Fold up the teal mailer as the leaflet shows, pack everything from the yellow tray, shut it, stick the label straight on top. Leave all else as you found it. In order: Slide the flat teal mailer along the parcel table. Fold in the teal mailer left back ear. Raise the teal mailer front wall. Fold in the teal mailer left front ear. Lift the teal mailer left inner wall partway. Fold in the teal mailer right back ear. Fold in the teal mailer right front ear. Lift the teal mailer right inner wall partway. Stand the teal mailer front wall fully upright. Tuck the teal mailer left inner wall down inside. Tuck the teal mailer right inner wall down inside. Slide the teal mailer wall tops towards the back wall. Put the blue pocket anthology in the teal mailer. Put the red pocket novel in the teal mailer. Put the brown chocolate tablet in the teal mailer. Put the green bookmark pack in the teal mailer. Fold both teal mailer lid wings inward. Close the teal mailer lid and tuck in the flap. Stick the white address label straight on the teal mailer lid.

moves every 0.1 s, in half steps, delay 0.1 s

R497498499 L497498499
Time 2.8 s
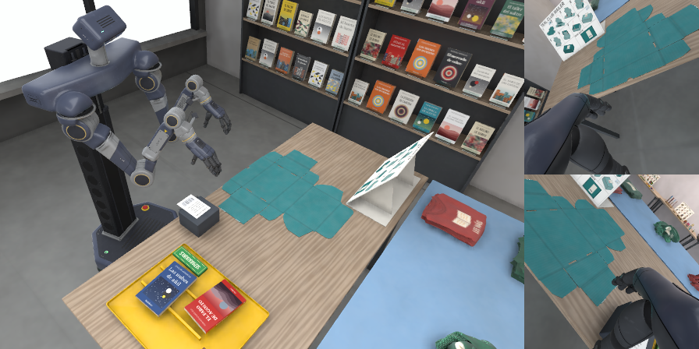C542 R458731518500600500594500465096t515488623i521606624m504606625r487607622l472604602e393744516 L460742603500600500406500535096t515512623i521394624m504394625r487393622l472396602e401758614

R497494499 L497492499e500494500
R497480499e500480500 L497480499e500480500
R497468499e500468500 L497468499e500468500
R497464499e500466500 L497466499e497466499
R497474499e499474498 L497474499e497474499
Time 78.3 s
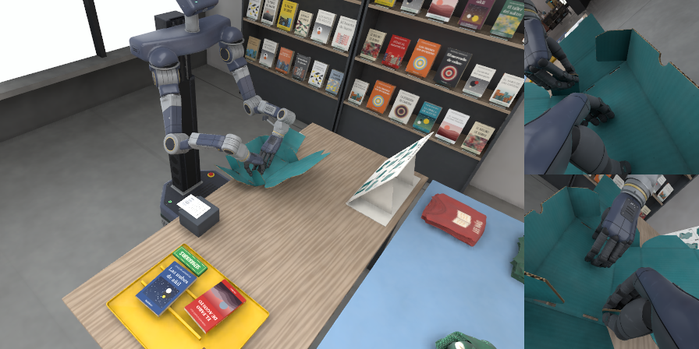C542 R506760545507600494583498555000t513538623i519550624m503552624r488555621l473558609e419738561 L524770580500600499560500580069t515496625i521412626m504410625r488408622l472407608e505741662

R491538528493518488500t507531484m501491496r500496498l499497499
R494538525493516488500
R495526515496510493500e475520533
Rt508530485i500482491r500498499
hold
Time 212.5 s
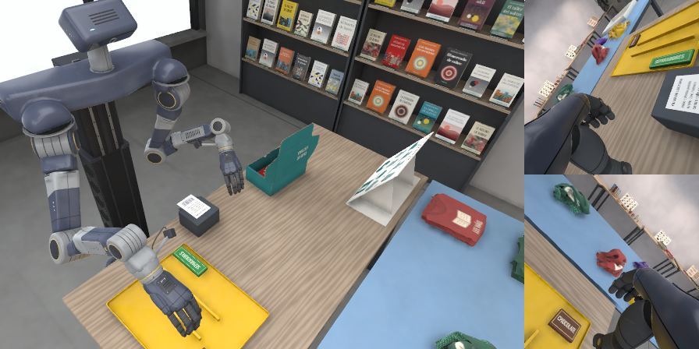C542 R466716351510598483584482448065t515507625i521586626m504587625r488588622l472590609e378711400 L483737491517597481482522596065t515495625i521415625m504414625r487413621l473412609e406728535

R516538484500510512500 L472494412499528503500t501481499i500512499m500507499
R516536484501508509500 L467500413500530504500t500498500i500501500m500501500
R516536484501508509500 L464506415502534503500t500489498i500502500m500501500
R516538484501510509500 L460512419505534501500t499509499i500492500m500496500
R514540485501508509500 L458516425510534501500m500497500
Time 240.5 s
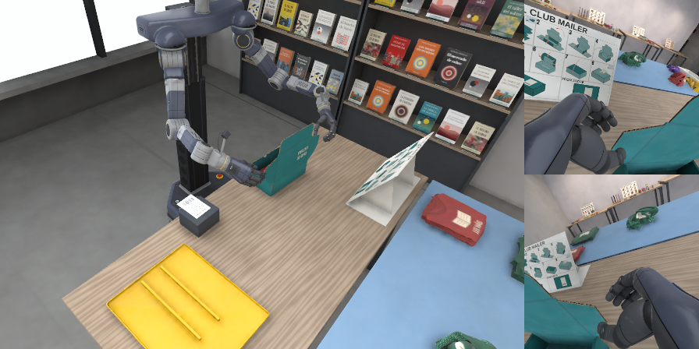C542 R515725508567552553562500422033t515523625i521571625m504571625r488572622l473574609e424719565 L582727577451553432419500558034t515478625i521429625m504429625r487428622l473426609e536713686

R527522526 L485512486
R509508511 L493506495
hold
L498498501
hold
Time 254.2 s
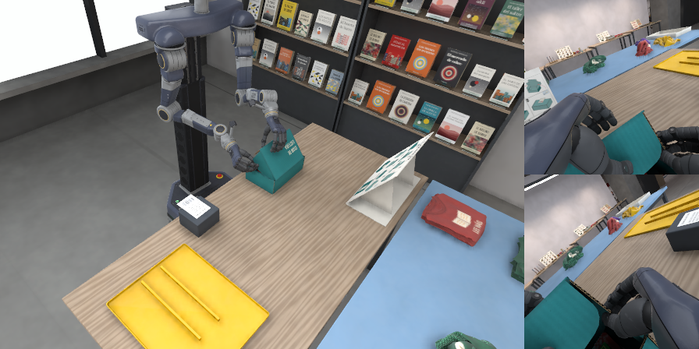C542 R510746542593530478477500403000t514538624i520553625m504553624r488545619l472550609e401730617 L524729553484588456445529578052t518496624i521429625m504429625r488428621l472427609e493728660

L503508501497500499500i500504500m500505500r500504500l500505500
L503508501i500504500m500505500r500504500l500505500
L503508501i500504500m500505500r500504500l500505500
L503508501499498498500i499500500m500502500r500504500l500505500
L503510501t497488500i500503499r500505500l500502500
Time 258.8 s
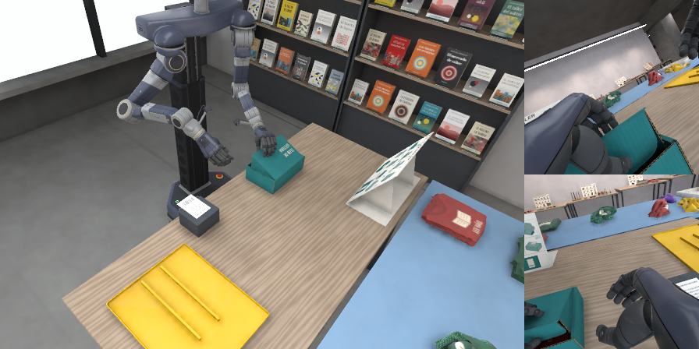C542 R480727533566571526536500407041t515519625i521575625m504575626r488576621l473578609e369711581 L518743558514571431463568563042t518491624i521434625m504435625r487437621l472436609e485731685

L492500507t500501500i500499500m500499500r500499500
L488498512t500502500i500499500m500499500r500498500l500498500
R500498504 L486496513t500502500i500498500m500498500r500497500l500496500
L488496512t499503500i500497500m500497500r500497500l500495500
L490498511501498502500t498506500i500487500m500487500r500488500l500488500
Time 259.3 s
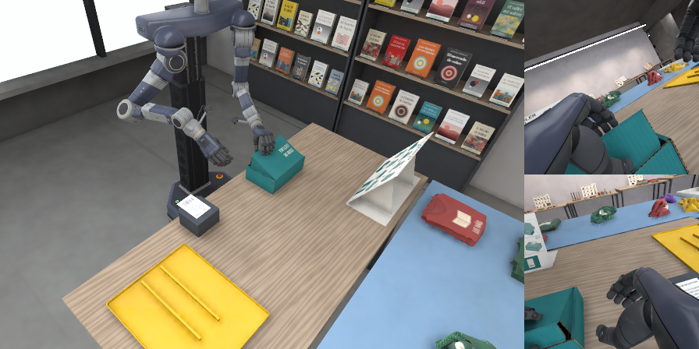C542 R480727533566571526536500407041t515519625i521575625m504575626r488576621l473578609e369711581 L516743560514572432463568564049t519495624i521430625m504431626r487433622l472433609e485731688

L495504515509490507500t497502500i500484500m500484499r500487500l499482500
L502512520518480510500t497497500i500489500m500488499r500488500l500485500
L506516522520474511500t498492500i500497500m500496500r500492500l501492500
L506516522520474511500t499493500
L502526520518480510500r500498499
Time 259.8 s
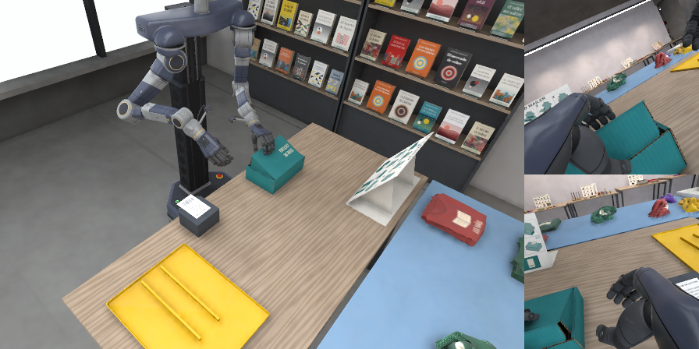C542 R480727533566571526536500407041t515519625i521575625m504575626r488576621l473578609e369711581 L516746565518582445447555564062t516492624i522415626m504415626r487416622l472415609e485731687

L498536517513488506500i499502500m500503500
L498544513506494503500
L498546508m500505499r500501500
L499530505
Lm500505499
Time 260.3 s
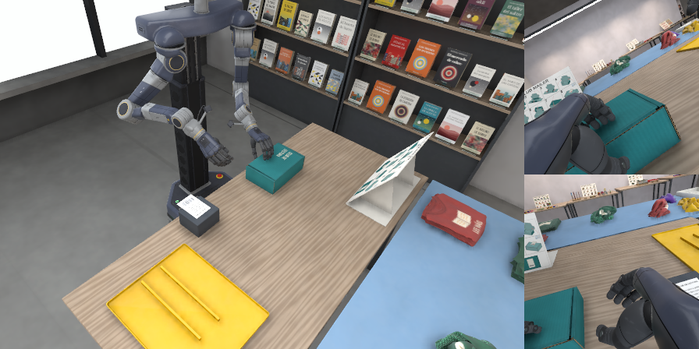C542 R480727533566571526536500407041t515519625i521575625m504575626r488576621l473578609e369711581 L516755567519585451441550564059t516490624i521417626m504415625r487416621l472415610e486731688

L499504503m500505500
L498500504m500506500
L494478506
L492454510
L489442509m500499500
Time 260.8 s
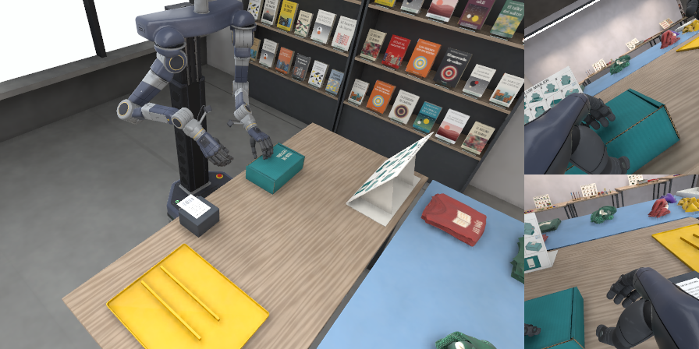C542 R480727533566571526536500407041t515519625i521575625m504575626r488576621l473578609e369711581 L515751568518585451441549564056t515490624i521417626m504421625r487417621l472415610e486731688

L487446510m500497500
L492464507
Lm500498500
hold
hold
hold
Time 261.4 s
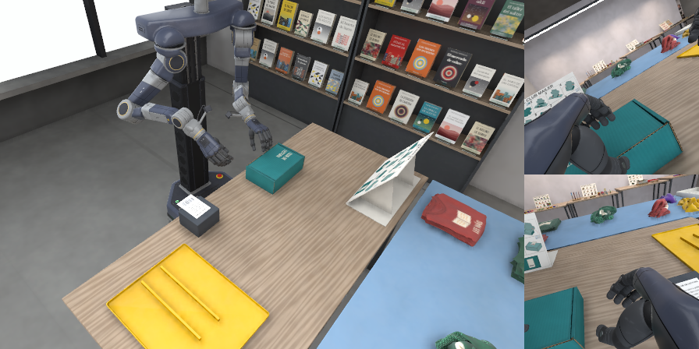C542 R480727533566571526536500407041t515519625i521575625m504575626r488576621l473578609e369711581 L513743569518585451441549564058t515490624i521417626m504417625r487417621l472415610e486731688

R499502505503498501500
R496508509505498501500
R495514512510500501500e502508511
R493520516514500501500e506512518
R493522523518498499500e504512519
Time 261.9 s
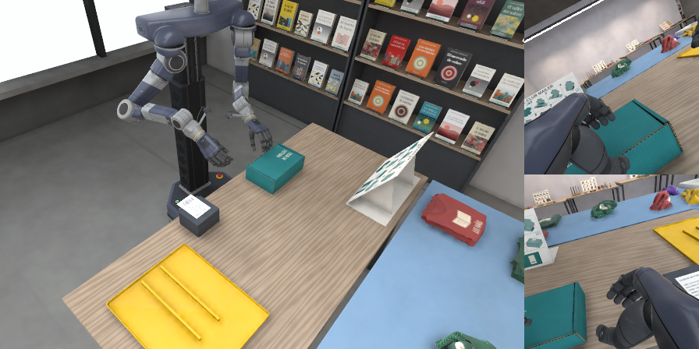C542 R479730535565569532537507407041t515519625i521575625m504575626r488576621l473578609e369712582 L513743569518585451441549564058t515490624i521417626m504417625r487417621l472415610e486731688

R492526530522496499500e503512521
R492526535527494498500e508514525 L499498503
R492526542530492496500e510514529
R493524548533490492500e512518532
R496518553535488489500e514520536
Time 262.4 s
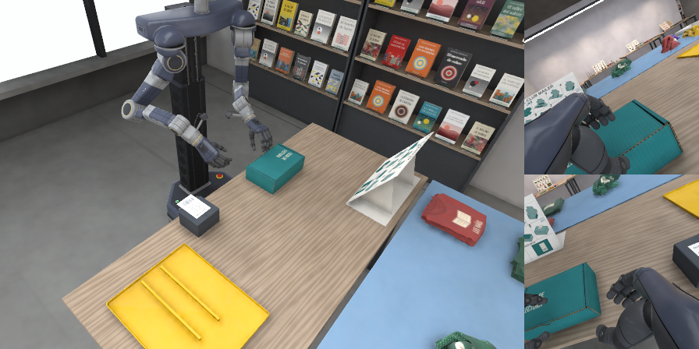C542 R477737548565553555545531416041t515519625i521575625m504575626r488576621l473578609e371716590 L513743569518585451441549564058t515490624i521417626m504417625r487417621l472415610e486731688

R498510557538486482500e520522542
R499500558537486476500e526524548
R501492553529486471500e530526552
R501488541520488470500e535524549
R499490526511492471500e539522547
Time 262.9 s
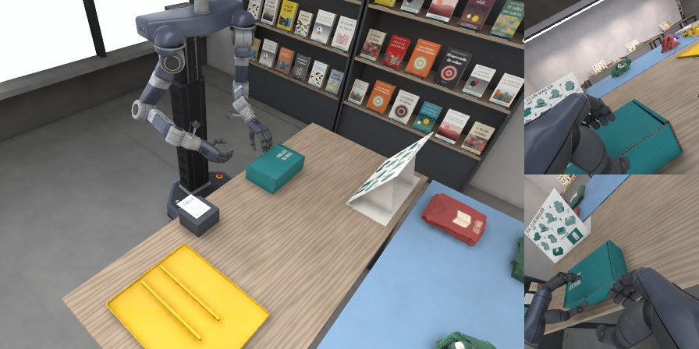C542 R477735560566521572561539431041t515519625i521575625m504575626r488576621l473578609e379723603 L513743569518585451441549564058t515490624i521417626m504417625r487417621l472415610e486731688

R499494514501496474500e542520545
R500500504493500476500e547518540
R502504496486502480500e550516533
R503504489481504483500e551516528
R503504485479506484500e554516522
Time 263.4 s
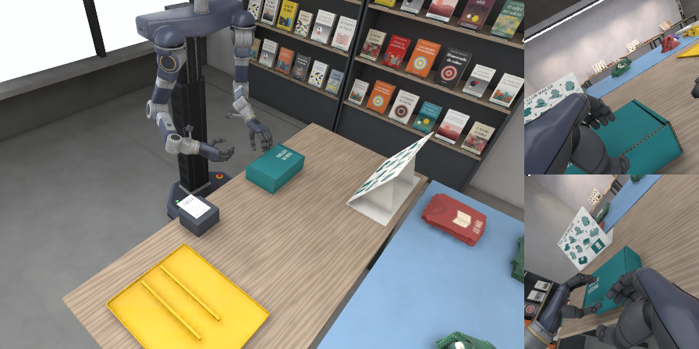C542 R478735560571513570568517428041t515519625i521575625m504575626r488576621l473578609e391727614 L513743569518585451441549564058t515490624i521417626m504417625r487417621l472415610e486731688

R503500477477506484500e557514515
R503496470472506484500e559512505
R503492466468506484500e558510496
R500490461466508485500e554510489
R496486454465508488500e552508481
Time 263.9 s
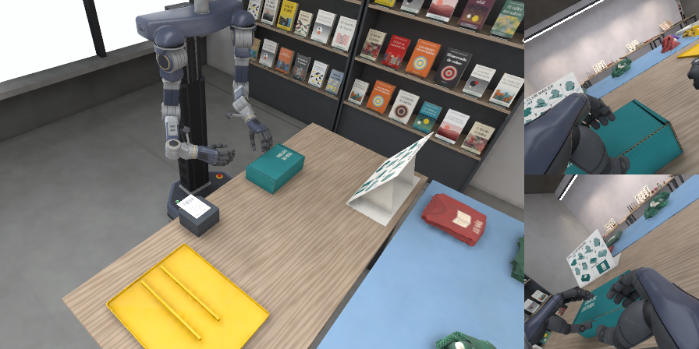C542 R479734551577519561564489424041t515519625i521575625m504575626r488576621l473578609e407731614 L513743569518585451441549564058t515490624i521417626m504417625r487417621l472415610e486731688

R493484448462508490500e547506473
R487482445460508491500e541504467
R480482442458510492500e535502461
R473482437458510495500e528500456
R466482439458510499500e519498454
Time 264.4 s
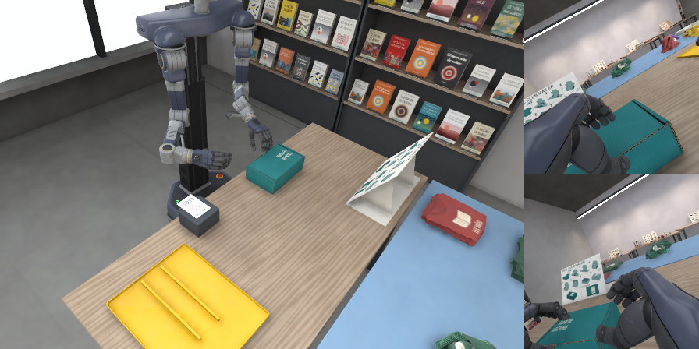C542 R475730534583534544556456429041t515519625i521575625m504575626r488576621l473578609e417732605 L513743569518585451441549564058t515490624i521417626m504417625r487417621l472415610e486731688

R459482438459510501500e511498452
R453482439460510503500e504496451
R448482442459510505500e497496451
R443484445460508507500e492494454
R440484449464508510500e485492455
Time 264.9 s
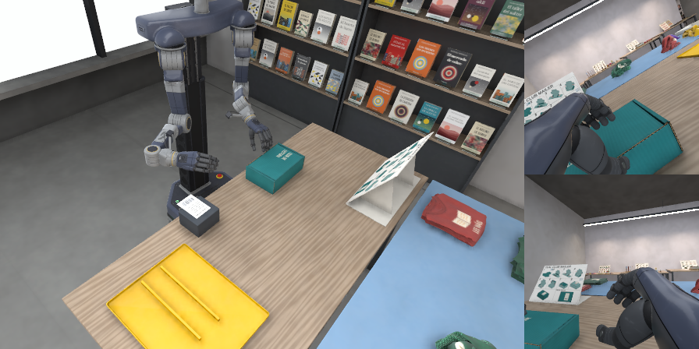C542 R461727517584550521552434446041t515519625i521575625m504575626r488576621l473578609e418730592 L513743569518585451441549564058t515490624i521417626m504417625r487417621l472415610e486731688

R438486453465508511500e481492460
R435488459466508513500e479492464
R435490464470508513500e475492468
R435490468472506512500e472490472
R435492473475506512500e471490475
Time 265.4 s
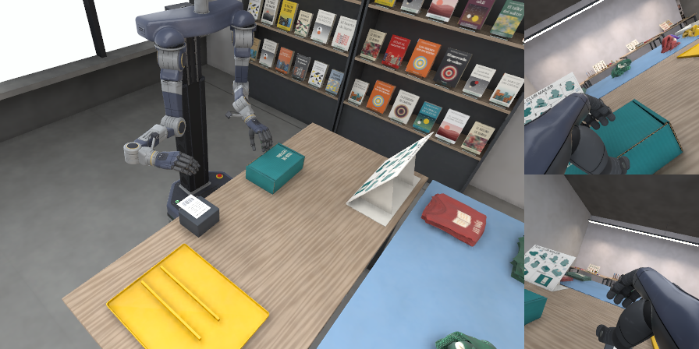C542 R443724504579562498557426464041t515519625i521575625m504575626r488576621l473578609e411728582 L513743569518585451441549564058t515490624i521417626m504417625r487417621l472415610e486731688

R439492478478506513500e472492479
R444494484480506514500e472492484
R449494488484504512500e474492487
R453494491485504511500e477492488
R461496493487502510500e481494491
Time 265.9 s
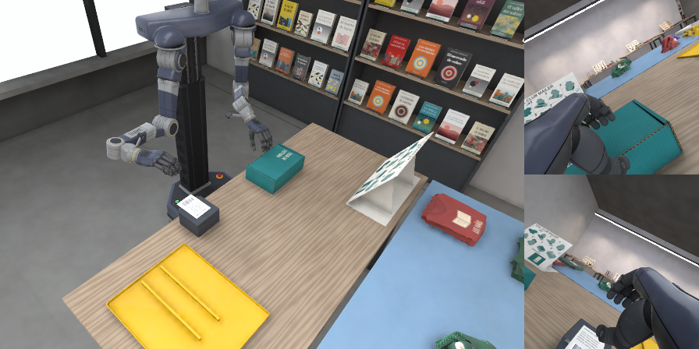C542 R428723499571569483564428474041t515519625i521575625m504575626r488576621l473578609e404726578 L513743569518585451441549564058t515490624i521417626m504417625r487417621l472415610e486731688

R467496496490502506500e484494493
R476496498493502504500e488496495
R484496500496502505500e491498496
R491498501
R497498502498500501500
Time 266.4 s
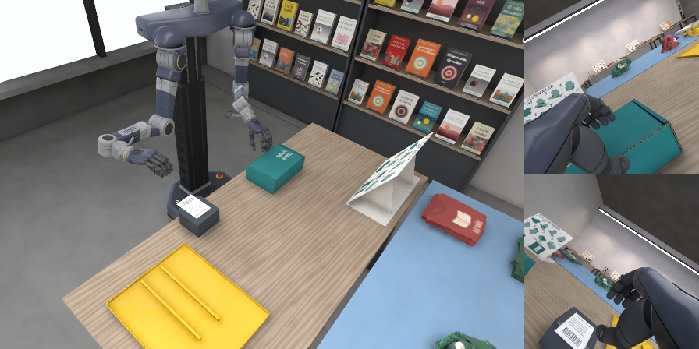C542 R422723497567571478567429477041t515519625i521575625m504575626r488576621l473578609e401725577 L513743569518585451441549564058t515490624i521417626m504417625r487417621l472415610e486731688

hold
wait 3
R500496504
hold
hold
R501504502499500498500t500502500m500499500l500498500 L502498503502502499500t500499500m500501500r500501500
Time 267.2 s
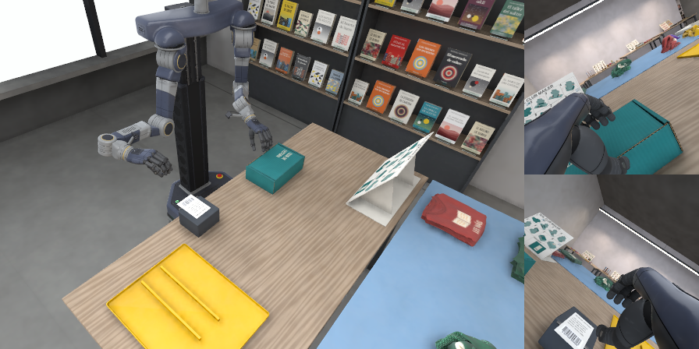C542 R422723497567571477567429477041t515519625i521575625m504575626r488576621l473578609e401725577 L513743569518585451441549564058t515490624i521417626m504417625r487417621l472415610e486731688

R507540500497500490500t500504499i500499500r500497500l500497500 L517492509509514499500t500495500i500505500m500505500r500505500l500504500
R513576499494500482500t500509499i500497500m500497499 L534482515515526498500
R517594497492500479500t500502500i500499500m500499500 L542478517517530497500t499495500i500505500m500505500r500505500
R519596496491500477500t500505500i500497500m500498500 L541478515520532498500t499496500i500505500m500505500r500505500l500503500
R522590494492500479500t500496500i500499500 L541478515520534498500t500496500i500505500m500505500r500505500l500503500
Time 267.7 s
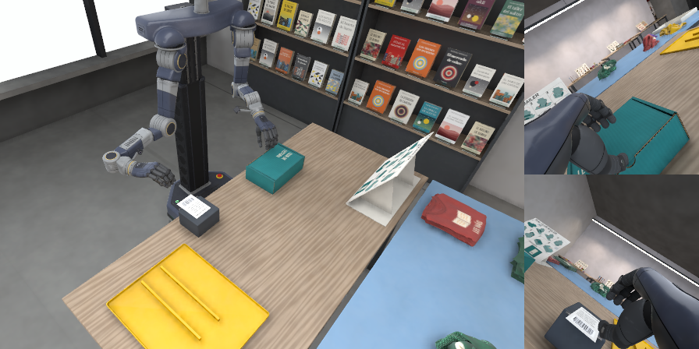C542 R426742496577558474555419481033t515525624i521573625m504573625r488573621l473575609e403726578 L521740572510591460458540581046t515484624i521423626m504424625r487423621l472419610e485732684

R527578491494500482500 L539478515517534497500t500496500i500506500m500505500r500505500l500503500
R534550491497500490500t500496500i500501500 L539478515517534497500t500496500i500506500m500505500r500504500l500503500
R542522492498500497500m500501500 L540478516519534496500t500496500i500506500m500505500r500504500l500503500
R545508490 L541478518519532496500t500496500i500506500m500505500r500504500l500503500
R542504489 L540478516520532498500t500495500i500506500m500505500r500504500l500504500e538484429
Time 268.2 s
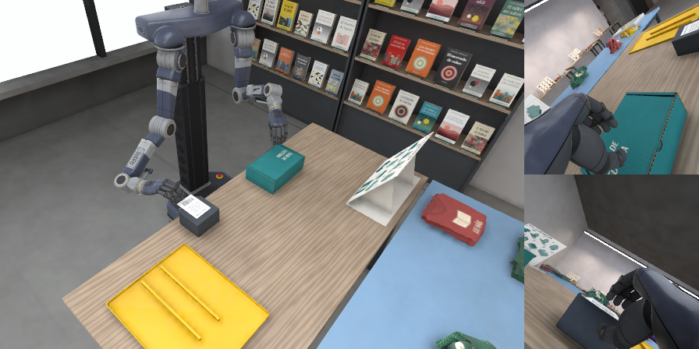C542 R436754493582550473547413484036t515521624i521573625m504573625r488573621l473575609e404724573 L532734576503597474487526596031t515478624i521433626m504432625r487430621l472424610e491731669

R526502494 L539480515520532498500t500495500i500506500m500505500r500504500e542478429
L537480516520532498500t500495500i500506500m500505500r500504500l500504500
L538480517519532496500t500495500i500506500m500505500r500504500l500504500
L538478517519532496500t500495500i500506500m500505500r500504500l500505500
L540478516520532498500t500495500i500506500m500505500r500504500l500505500
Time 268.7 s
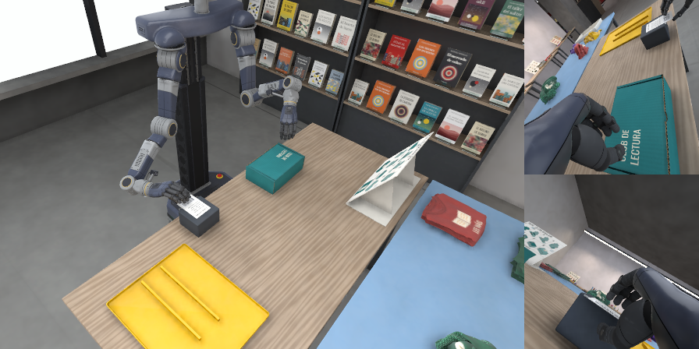C542 R439754491582550473547413484036t515521624i521573625m504573625r488573621l473575609e405724572 L542729580500600492517508598015t515471625i521442626m504440625r487436621l472431610e504723652

L536480514518530499500t500495500i500507500m500505500r500504500l500506500
L522486510511518498500t500495500m500505500r500504500l500506500
Lt500495500i500504499m500505500r500504500l500506500
Lt500495500m500505500r500504500l500506500
L499500503500500500500t500495500r500504500l500506500
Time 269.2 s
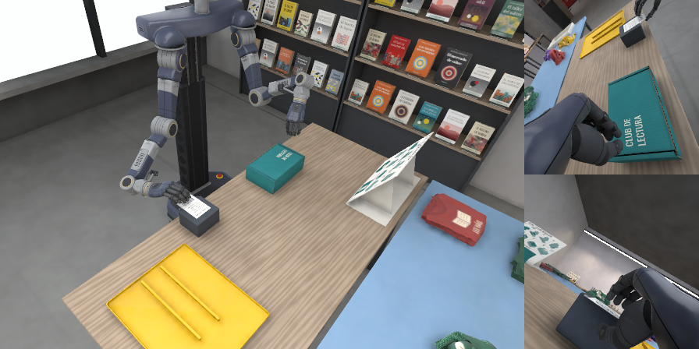C542 R439754491582550473548413484036t515521624i521573625m504573625r488573621l473575609e405724572 L547726582501600500531500595000t515464625i521450625m504447626r487443621l472440610e512718647

Lt500495500r500504500l501507500
Lt500496500r500505500
Rt500503500i500497500m500496500r500497500l500495500 Lt501489496i500506498m500503498
Rt500504500i500496500m500495500r500496500 Lt502477490i499513495m500507497
Ri500496500m500495500r500496500l500495500 Lt503474487i499515493m500507496
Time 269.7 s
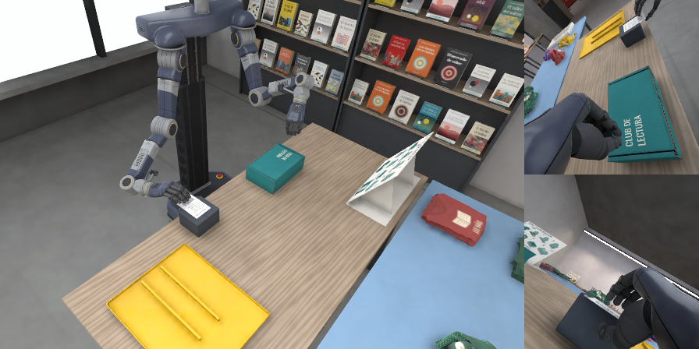C542 R439754491582550473548413484031t515524624i521570625m504570625r488570621l473571609e405724572 L548726582500600500531499595000t515457624i521449626m504451624r487449621l473447610e512718647

Rt500503500i500496500m500495500r500496500l500495500 Lt502485494i499511496m500504499
Rt500503500i500496500m500495500r500496500l500495500 Lt501495498i498505498m500501500
Ri500496500m500495500r500496500l500495500 Lt500504501i496499500m500499500
Rt500503500i500496500m500495500r500496500l500495500 Lm500499500
Rt500503500i500496500m500495500r500496500l500496500 Lt501502500
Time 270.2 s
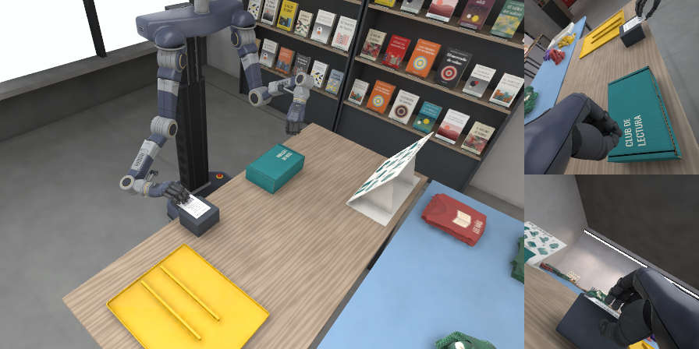C542 R439754491582550473548413484021t515528624i521564625m504562625r488564621l473564609e405724572 L548726582500600500531499595000t514455622i522449626m504451625r487449621l473447610e512718647

Rt500503500i500496500m500495500r500496500l500496500 Lt501502500
Rt500504500i500495500m500495500r500496500l500496500
Ri500495500m500495500r500496500l500496500 Lt500502500i500501500
Rt500504500i500495500m500494500r500496500l500496500
Rt499504500i500495500m500499499r500496500l500496500
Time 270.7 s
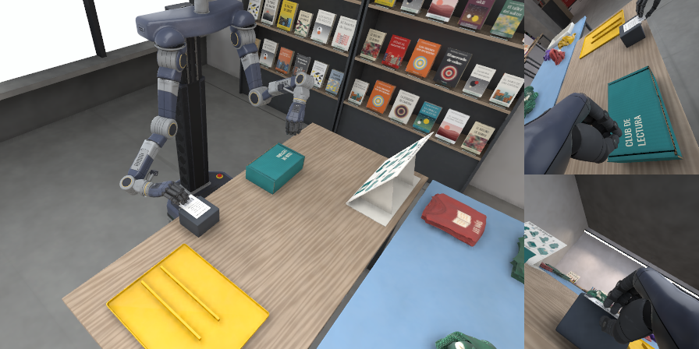C542 R439754491582550473547413484009t516533624i521557625m504556626r488558621l472557609e405724572 L547726582500600500531499595000t514456622i522449626m504451625r487449621l473447610e512718647

Rt499504500i500495500m500500499r500496500l500496500
Rt500504500i500495500r500496500l500497500 Li500501500
Rt500504501i500499500r500496500
Rt500504500i500500499r500497500 Lm500499501
R501500502t500505500 Lt500502500
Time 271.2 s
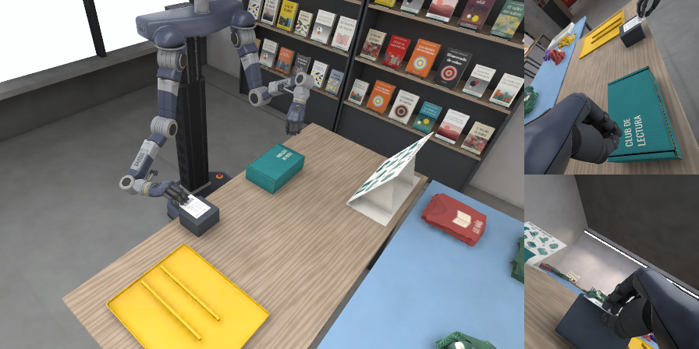C542 R439754491582550472547413484003t515537625i521555626m504556625r488553622l472553609e405724572 L547726582500600500531499595000t514456622i522449626m504451625r487449621l473447610e512718647

Rt500504499i500495499m500499500r500499500l500497500
Rt501508497i500493498m500498499
Rt501511495i499490497m500497498r500498499
Rt501512495r500498499
Lt501499500
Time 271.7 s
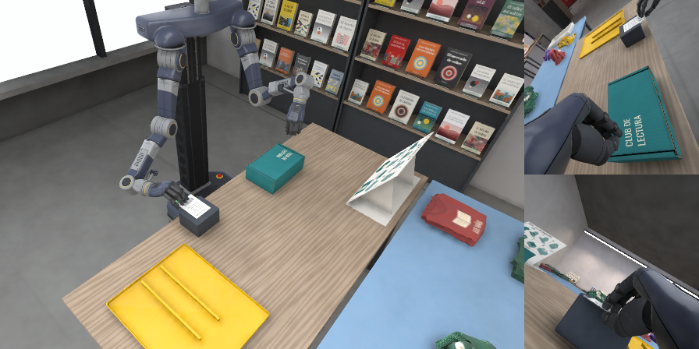C542 R439754491582550472547413484000t515539624i521554626m504555624r488552621l472550609e405724572 L548726582500600500531499595000t513458622i522449626m504450626r487449621l473447610e512718647

Rt501511497
Rt501510497 Lm500501499
Li500501499
Rm501498500
hold
Lt501499500
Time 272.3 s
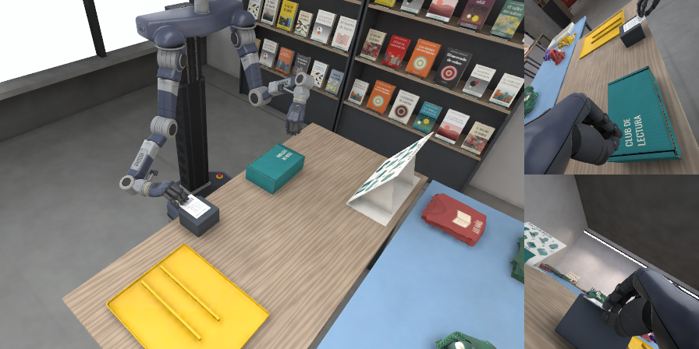C542 R439754491582550472547413484000t515540624i520554626m505555625r487552621l472550609e405724572 L547726582500600500531499595000t513459622i522452625m503450625r487449621l473447610e512718647

hold
R501502502
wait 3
R501500502
R495488503
R490476506
R483466507
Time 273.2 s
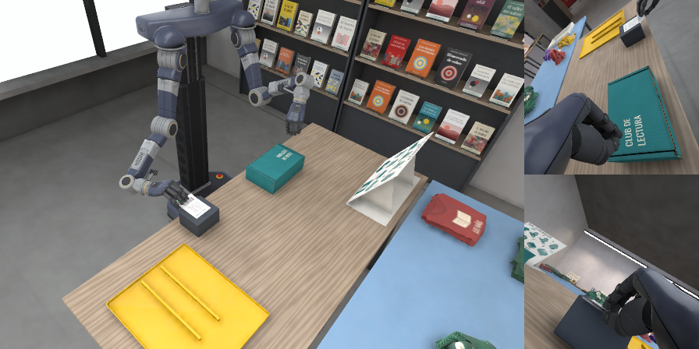C542 R438752492582550473548413484000t515541624i520553626m505554625r488551621l472550609e406724573 L548727582500600501531499595000t513459622i522452625m503450625r487449621l473447610e512718647

R480458509 Lt501499500
R480448509 L498498504i500498501
R478438510
R478432510
R478432510e493504511
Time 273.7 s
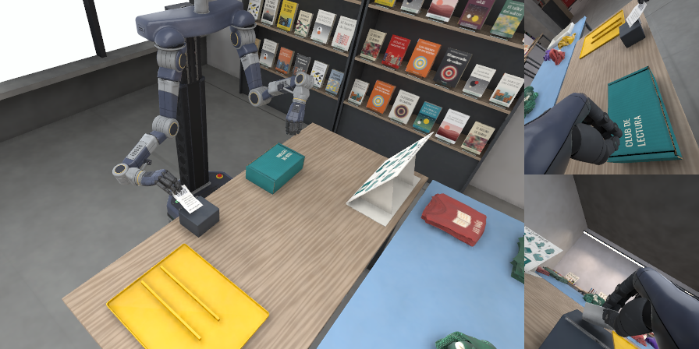C542 R432738494582550472548414484000t515542623i520552625m505554625r488551621l472550609e406726577 L547726582500600500531499595000t514458622i522450626m503450625r487449621l473447610e512718647

R477432509
R477438509
R488460507
hold
Rt501507498m500497499 Lt501499500i500501500
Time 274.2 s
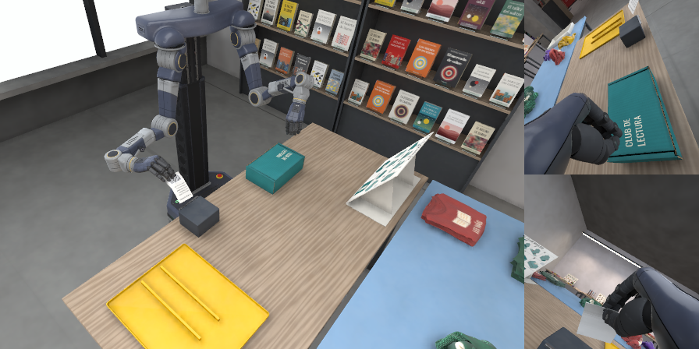C542 R428725495582550473548414484000t515542623i520552625m505554625r488551621l472550609e404726578 L547726582500600500531499595000t514458622i522450626m503450625r487449621l473447610e512718647

R499498503
R504498507
R534498526
R568498548t502508497i500492497l500499500
R583496558 Lt501499500
